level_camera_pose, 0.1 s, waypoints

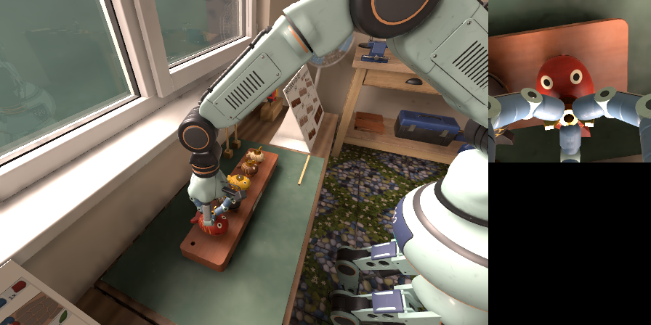R -86 472 364, 0 100 -7, -88 -3 -48, 11, tips 0 -14 132, 12 5 132, -12 8 132. Base. Camera 592, -1 63 78, 100 1 0
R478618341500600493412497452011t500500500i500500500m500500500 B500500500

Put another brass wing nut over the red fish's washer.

R478618341494600495407497537000t500505497i492499496m508495494
